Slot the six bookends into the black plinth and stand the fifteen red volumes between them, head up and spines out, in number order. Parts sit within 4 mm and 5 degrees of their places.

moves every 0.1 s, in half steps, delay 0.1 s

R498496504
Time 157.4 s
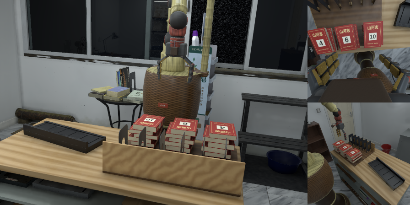C515 R527565582500600501405499531132e531424659

R498496502 B500498500
B501493500
B501486501
B502479502
B502472502
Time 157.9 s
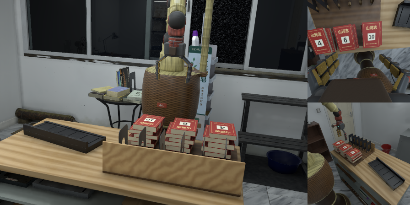C515 R523565583499600501405499531132e526424661

B503464502
B503457502
B504451503
B505446504
B505441504
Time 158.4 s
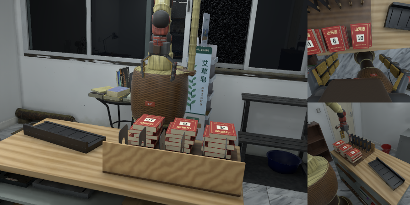C515 R505565587500600501405499530132e511424664

B505436504
B506431504
B506428505
B506425505
B506423505
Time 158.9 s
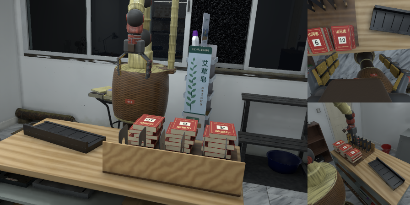C515 R471565595500600501404499529132e473424673

B507421505
B507421505
B507421505
B507422504
B506423504
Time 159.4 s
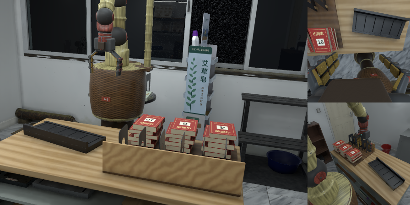C515 R434565603500600501404499527132e435424681

B506425505
B506427505
B506431504
B505435504
B505440504
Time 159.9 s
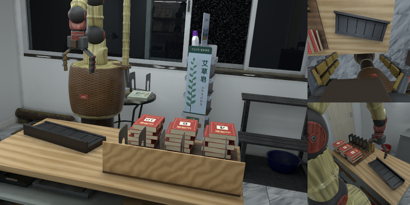C515 R401565610500600501403499526132e401424688

B505446504
B504452503
B503458503
B503464502
B503471502
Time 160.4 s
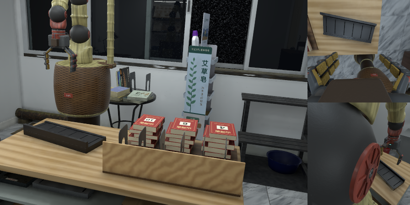C515 R379564614500600501403499525132e378424692

B502478501
R502498502 B501485501
hold
B500496503
B500495508
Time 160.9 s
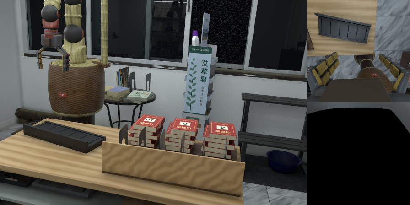C515 R373565615500600501403499524132e372424693

B500491515
B500487522
B500482530
B501477537
B501473544
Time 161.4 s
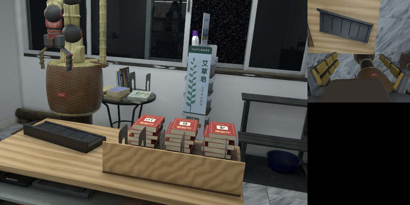C515 R376565617499600501401499516132e368424695

B502469550
B502465556
B502461562
B502458568
B503455573
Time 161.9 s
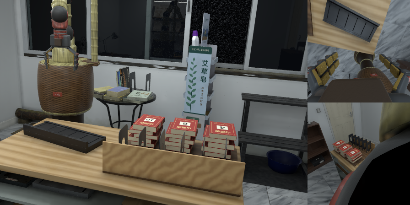C515 R383565623499600501400499496132e359424697

B503453577
B504450580
B504448584
B504446587
B504445589
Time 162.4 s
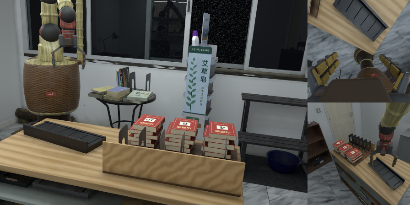C515 R390565633499600501405499468132e347424698

B505444591
B505443592
B505443593
B505443593
B505443592
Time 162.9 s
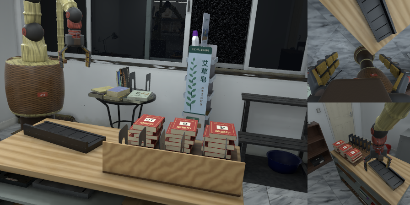C515 R394565647499600500420499440132e333424694

B504444590
B504445588
B504447586
B504448584
B504451580
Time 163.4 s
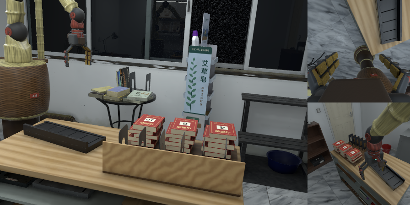C515 R394565660499600500442499419132e322424687

B503453576
B503456571
B502459566
B502462560
B502466555
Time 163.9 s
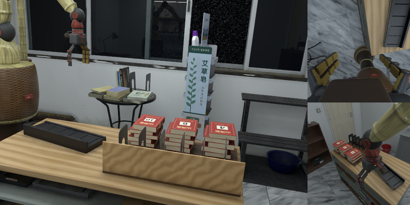C515 R391565670499600499463499407132e314424679

B502470549
B501474542
B500478535
B500483528
B500487521
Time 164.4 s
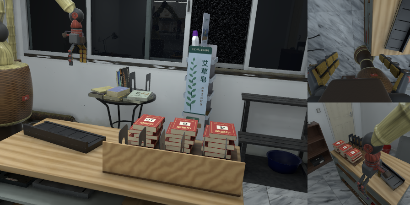C515 R388565675499600499476499403132e311424674

B500492513
B500496506
B501496502
B500490500
B500482500
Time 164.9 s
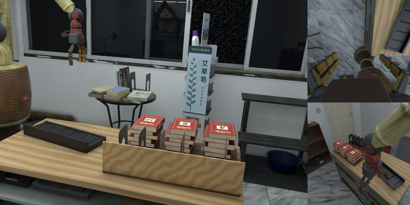C515 R388565676499600499479499402132e310424671

B500473500
B500465501
B500458501
B500451501
B500444501
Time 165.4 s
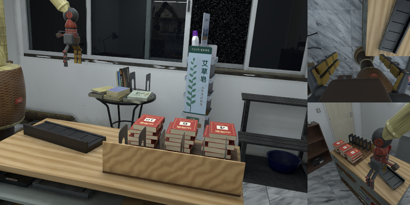C515 R383565657499600499479499402132e306424653

B500439501
B500434501
B500430501
B500427502
B501425502
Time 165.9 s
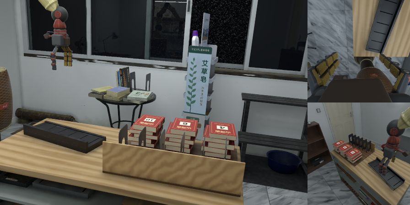C515 R376565626499600499479499402132e299424621

B501424502
B500423501
B500424501
B500426502
B500429502
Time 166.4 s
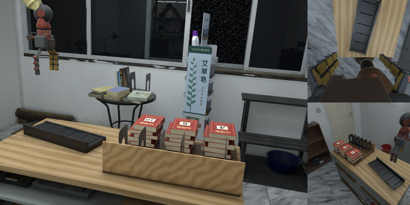C515 R369565589499600500480499402132e291424585

B500433502
B500437501
B500442501
B500448501
B500455501
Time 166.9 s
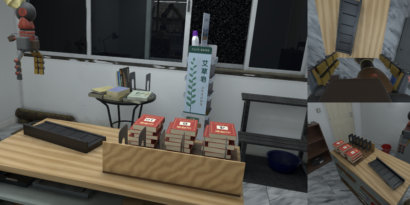C515 R363565560499600500481499402132e285424555

B500463501
B500471501
B500479500
B500487500
B500494501
